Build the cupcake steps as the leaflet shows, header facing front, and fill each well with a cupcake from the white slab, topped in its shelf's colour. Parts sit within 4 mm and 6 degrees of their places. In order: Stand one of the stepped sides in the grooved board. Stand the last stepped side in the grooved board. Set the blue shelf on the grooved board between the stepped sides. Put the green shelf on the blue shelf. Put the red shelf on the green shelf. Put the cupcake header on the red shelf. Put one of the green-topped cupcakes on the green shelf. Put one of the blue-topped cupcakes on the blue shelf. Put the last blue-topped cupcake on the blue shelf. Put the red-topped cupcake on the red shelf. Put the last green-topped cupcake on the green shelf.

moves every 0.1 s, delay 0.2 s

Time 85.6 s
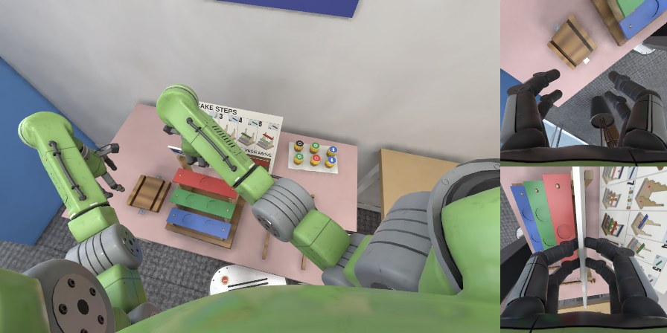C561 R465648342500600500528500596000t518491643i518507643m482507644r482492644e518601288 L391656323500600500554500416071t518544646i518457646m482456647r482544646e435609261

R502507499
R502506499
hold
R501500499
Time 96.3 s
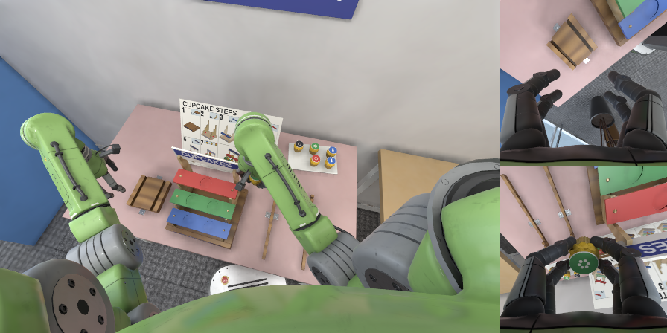C561 R502652321505599510411500545019t518482647i518517646m482518646r482482646e547614258 L391657323500600500554500416071t518544646i518457646m482456647r482544646e435610262

R460524475499495501500
R459528482499495501500
R458530489500496501500
R457531495500496501500
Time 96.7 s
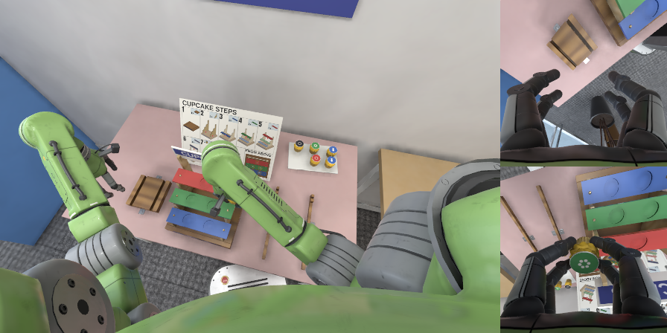C561 R485660309504600509408500539019t518482647i518517646m482518646r482482646e542617260 L391656323500600500554500416071t518544646i518457646m482456647r482544646e435609262

R456528502500495501500
R454524508500495502500
R453519512500495502500
R455513515500496502500
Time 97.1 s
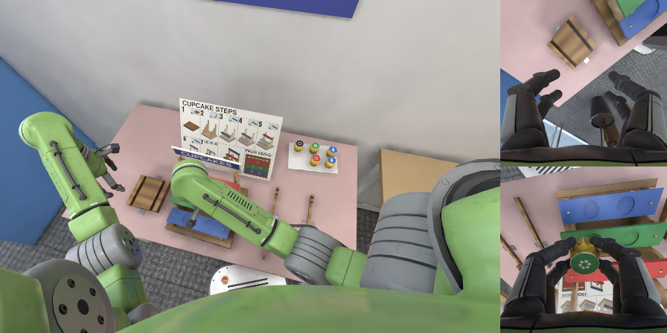C561 R464674309504600509405501532019t518482647i518517646m482518646r482482646e529620267 L391656323500600500554500416071t518544646i518457646m482456647r482544646e435609262

R463508515500497502500
R473505514501498502500
R487506513501498501500
R499508512
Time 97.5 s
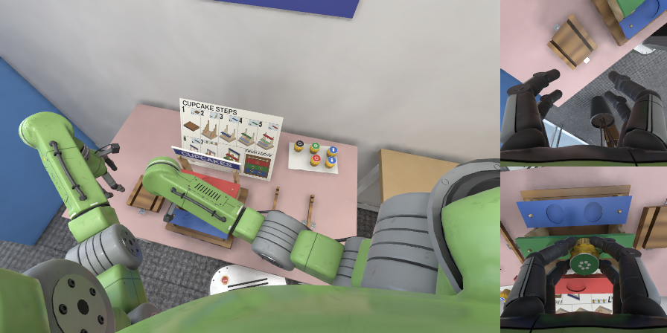C561 R449679314503600508404501528019t518482647i518517646m482518646r482482646e515618274 L391657323500600500554500416071t518544646i518457647m482456647r482544646e435609261

R503506507
R502501503
R501499500
hold
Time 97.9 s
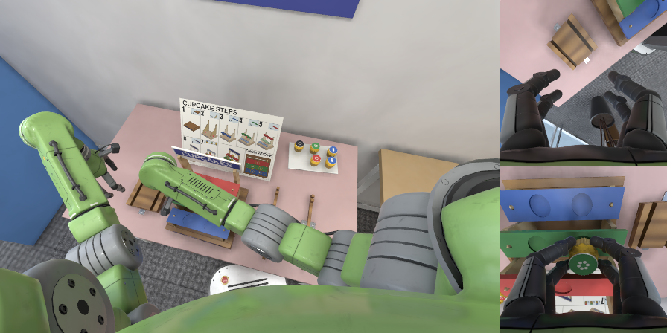C561 R447681319503600509403500526019t518482647i518517646m482518646r482482646e513618276 L391656323500600500554500416071t518544646i518457646m482456647r482544646e435609262

hold
R502504499500501501500
R504508499
R504508499
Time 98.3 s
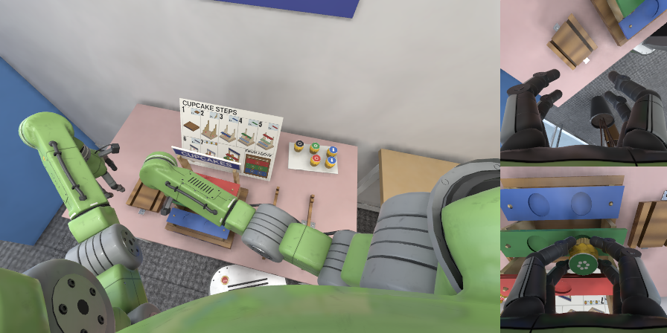C561 R447682319502600509404500527019t518482647i518517646m482518646r482482646e513619276 L391657323500600500554500416071t518544646i518457646m482456647r482544646e435609262

R502506500
hold
hold
hold
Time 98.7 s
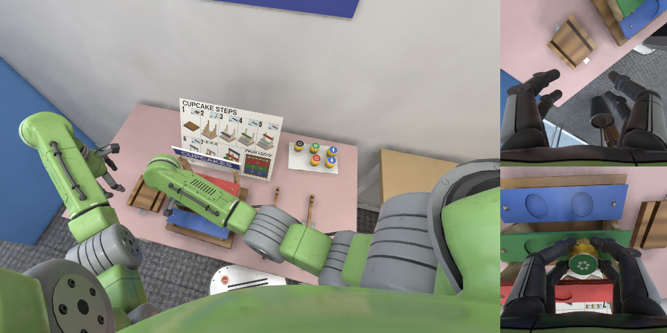C561 R447685319502600509404499527019t518482647i518517646m482518646r482482646e514620276 L391657323500600500554500416071t518544646i518457646m482456647r482544646e435609262

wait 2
R502500499
hold
R502500499
hold
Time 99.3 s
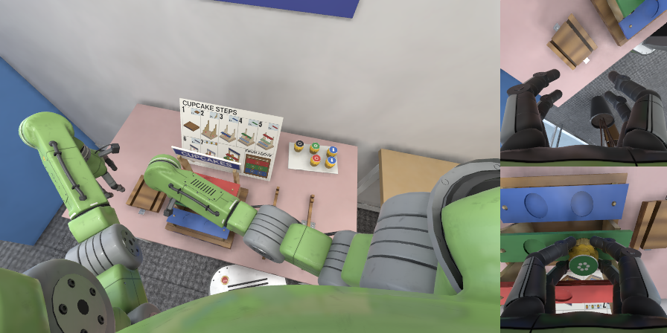C561 R448685319502600509404499527019t518482647i518517646m482518646r482482646e514620276 L391657323500600500554500416071t518544646i518457646m482456647r482544646e435609262

hold
hold
Rt500498500i500502500m500501500r500499500
Rt500494500i500506500m500506500r500495500
Rt500492500i500509500m500508500r500492500
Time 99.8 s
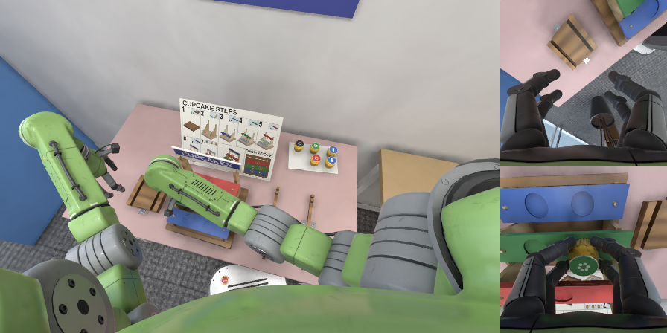C561 R448685319502600509404499527021t518481647i518518646m482518647r482481646e514620276 L391657323500600500554500416071t518544646i518457646m482456647r482544646e435609262

Rm500507500
hold
hold
hold
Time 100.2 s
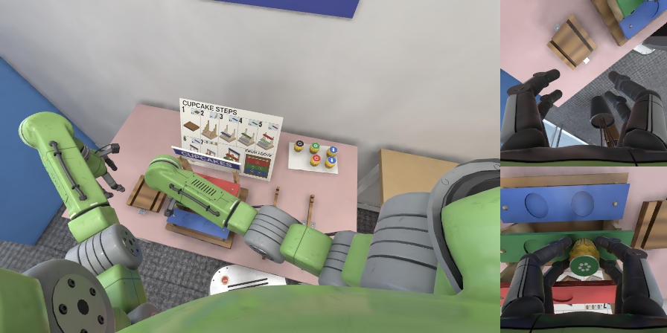C561 R448685319502600509404499527036t518474647i518526646m482526647r482474646e514620275 L391657323500600500554500416071t518544646i518457646m482456647r482544646e435609262

R501498499t500497500i500503500m500503500r500497500 L500499499
R501490499 L494496497500499500500
R501481499t500497500m500503500r500497500e499497500 L486492494500498500500
R501473500e498495501 L475488490500497500500
R501468500i500501500 L466486487500496500500
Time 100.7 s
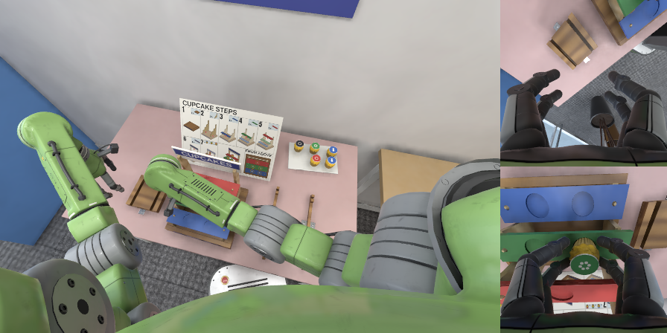C561 R448682319502600509404499527041t518471647i518528646m482528647r482472646e514619275 L389656322500600500555500416071t518544646i518457646m482456647r482544646e433608262

R503461502 L461483486500496500500
R506456505 L460482485500495501500
R511452510 L460481485500494501500
R517452515 L460481485500495501500
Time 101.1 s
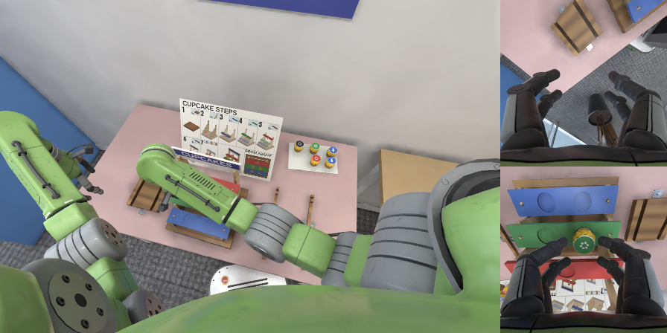C561 R449665320501600509404499527043t518470647i518529646m482530647r482470646e515614276 L371649316501600500561499420071t518544646i518457646m482456647r482544646e425603264

R525456520 L461482485500495501500
R531462523 L464484486500495501500
R537470525 L472487489
R542478526 L482490493501498501500
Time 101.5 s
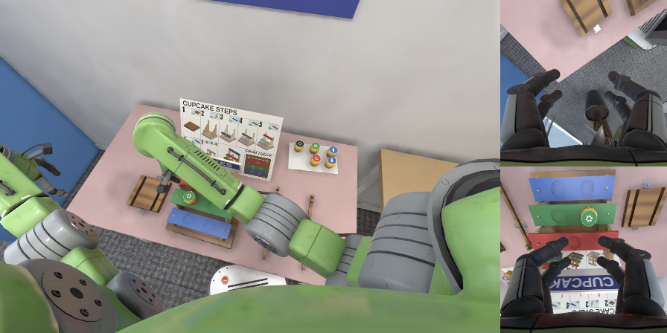C561 R457648327501600509404498527043t518470647i518530646m482530647r482470646e518606279 L355642311501600499566499425071t518544646i518457646m482456647r482544646e414597266

R546486526 L492494496
R548492525
R550498524
R550503523
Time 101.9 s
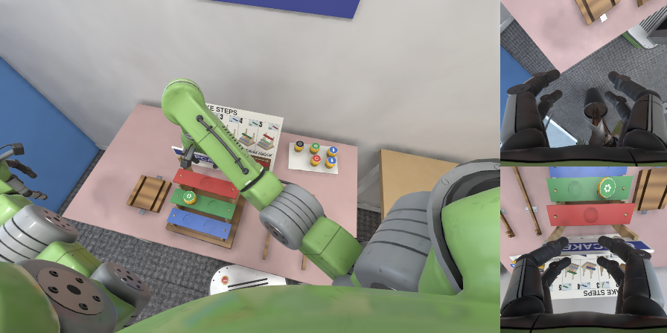C561 R475639339501600509404499527043t518470647i518530646m482530647r482470646e526603281 L348639308501600500568500427071t518544646i518457646m482456647r482544646e410594266

R549507522
R548510521
R548513520
R548514519
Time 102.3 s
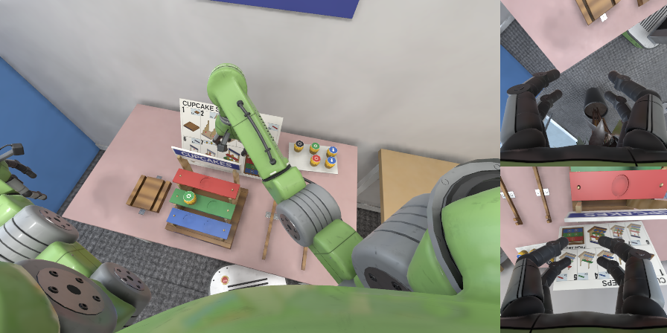C561 R495641349501600508404499527043t518470647i518530646m482530647r482470646e534606283 L348639308500600500568500427071t518544646i518457646m482456647r482544646e410595266

R549516518
R548517518
R548518517
R548518516 L501499499
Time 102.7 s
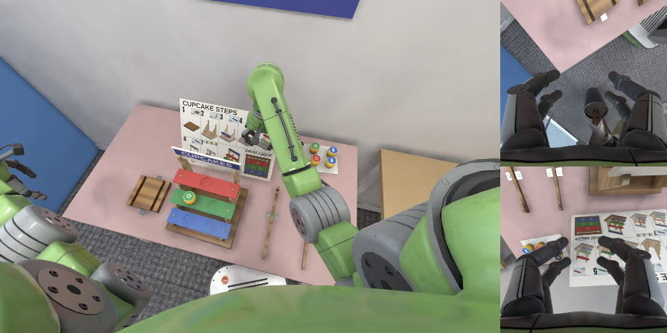C561 R516648358501600508404499527043t518470647i518530646m482530647r482470646e540612285 L348639308500600500568500427071t518544646i518457647m482456647r482544646e410595266

R547520516
R547520516
R548520515
R547520515
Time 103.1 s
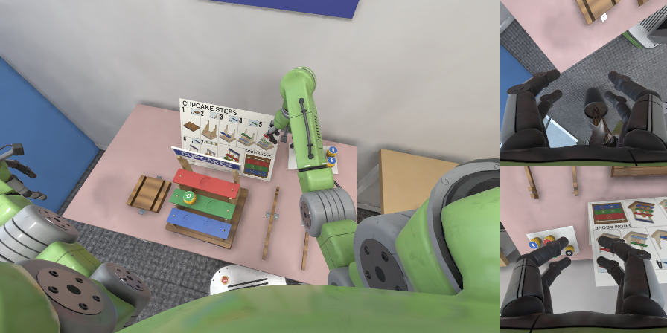C561 R537657366501600508404499527043t518470647i518530646m482530647r482470646e546616288 L348639308500600500568500427071t518544646i518457646m482456647r482544646e410595266

R547520515
R548519515
R548519515
R548519515
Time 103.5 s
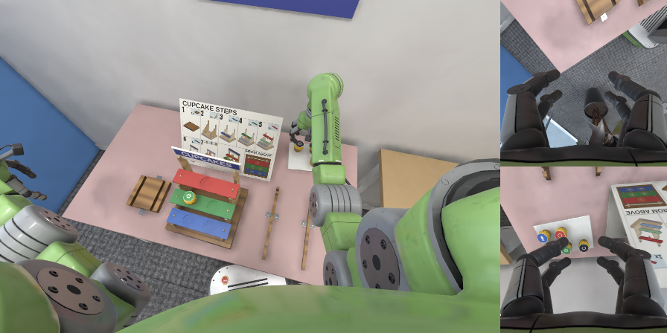C561 R557666373501600508404499527043t518470647i518530646m482530647r482470646e552619293 L348639308500600500568500427071t518544646i518457646m482456647r482544646e410595266

R548518515
R548516515
R547513516
R545510516
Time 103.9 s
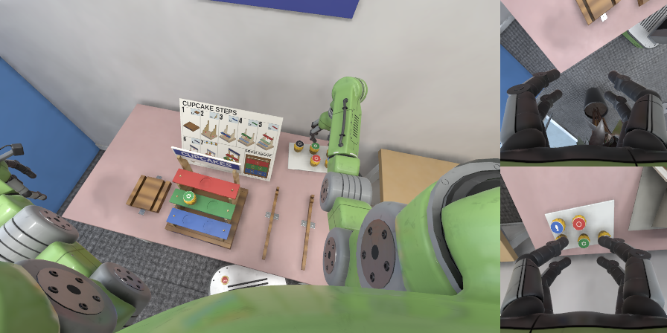C561 R581675381501600508404499527043t518470647i518530646m482530647r482470646e561618301 L348639308500600500568500427071t518544646i518457646m482456647r482544646e410595266

R536505513
R525502510
R513500505
hold
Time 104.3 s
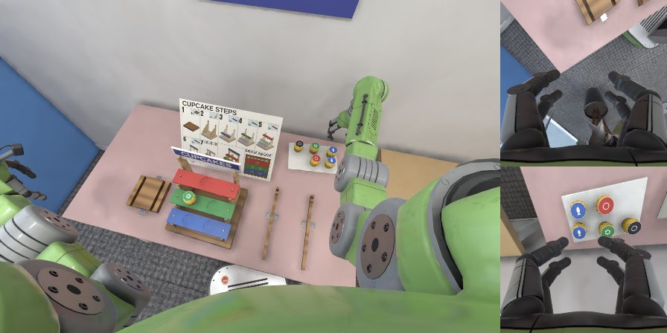C561 R595679386501600508404499527043t518470647i518530646m482530647r482470646e569613309 L348639308500600500568500427071t518544646i518457646m482456647r482544646e409595265

hold
R499498499500500499500
hold
R500500499
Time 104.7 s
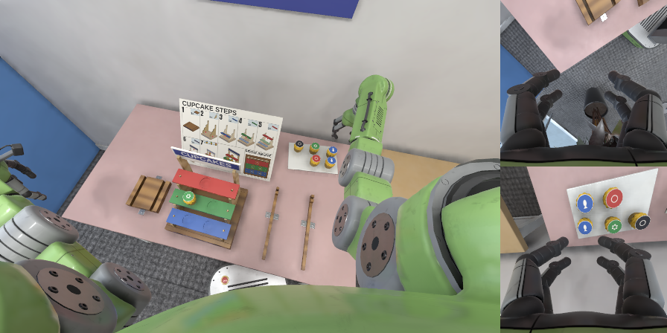C561 R597678388502600509404499527043t518470647i518530646m482530647r482470646e569613310 L348639308500600500568500427071t518544646i518457646m482456647r482544646e410595265

R500505499e499505501 L501504499e499507502
R500512499e499513501 L501512499e499516502
R500520499e500521501 L500520499e499522502
R500524500e500524502 L500524499e499524502
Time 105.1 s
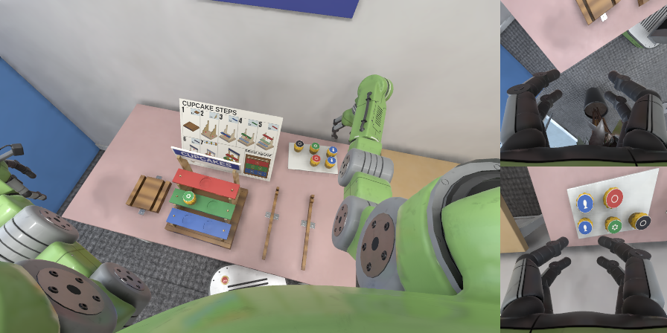C561 R597679388502600508404500527043t518470647i518530646m482530647r482470646e569614310 L348639308500600500568500427071t518544646i518457647m482456647r482544646e410596266

R500526499e500524501 L500526499e499525501
R500524499e500523501 L501524499e500524501
R500519499e500522501 L501519499e499522501
R501511499e500516501 L501512499e499515502
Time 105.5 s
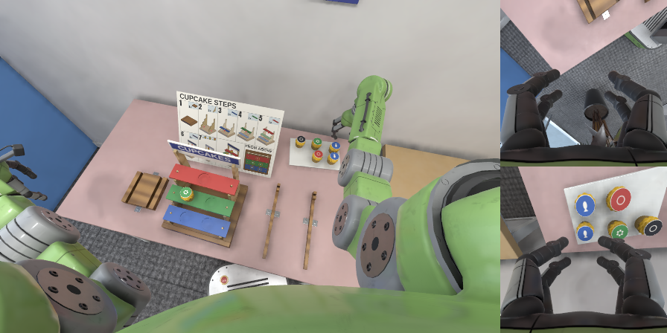C561 R597680387502600508404500527043t518470647i518530646m482530647r482470646e569614310 L348640308500600500568500427071t518544646i518457646m482456647r482544646e410596265

hold
R500500499
R500500499
hold
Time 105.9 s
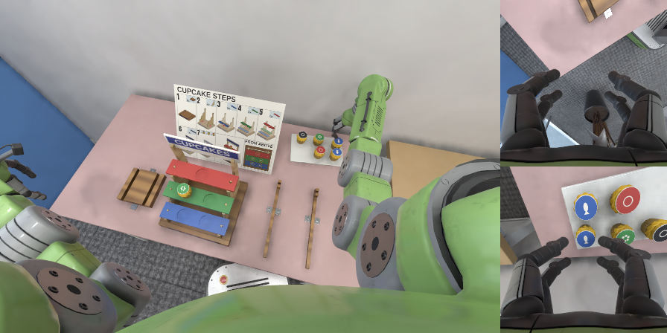C561 R597678388502600508404500527043t518470647i518530646m482530647r482470646e569614310 L348639308500600500568500426071t518544646i518457646m482456647r482544646e410595266

L500500499
R500502499
R498508500
R497514500
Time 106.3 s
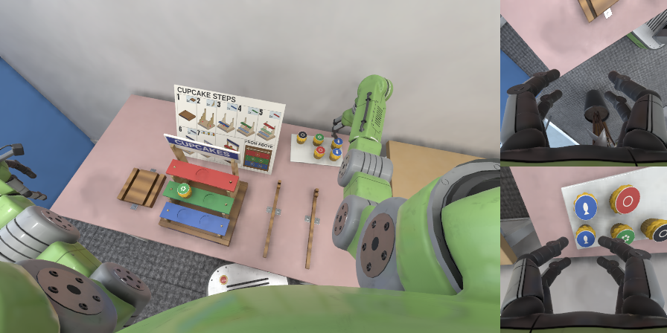C561 R597679388502600508404500527043t518470647i518530646m482530647r482470646e569614310 L348639308500600500568500427071t518544646i518457646m482456647r482544646e409596266

R499516500
R500514499
R500507499
hold
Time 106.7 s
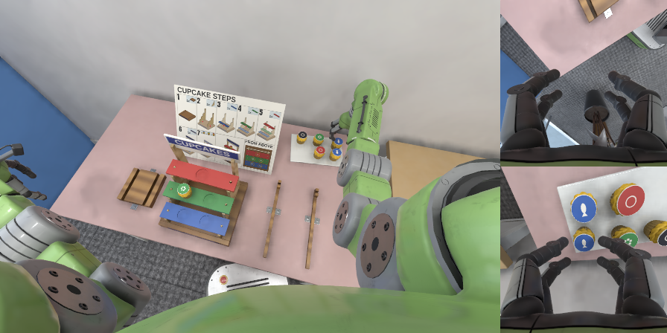C561 R597685388502600508404500527043t518470647i518530646m482530647r482470646e569614311 L348639308500600500568500427071t518544646i518457646m482456647r482544646e409596266

hold
hold
hold
hold
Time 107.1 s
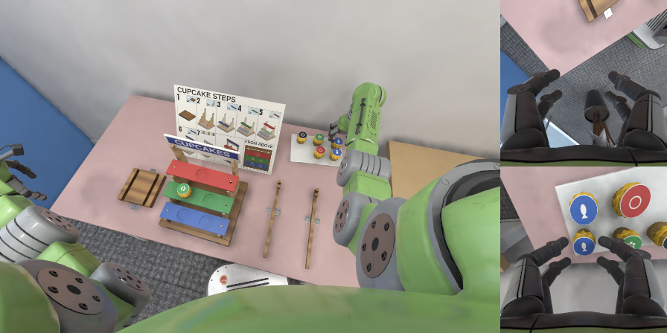C561 R596686388502600508404500527043t518470647i518530646m482530647r482470646e569615311 L348639308500600500568500427071t518544646i518457646m482456647r482544646e409596266

hold
hold
R499499499
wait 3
R501507499501500500500
R500514499
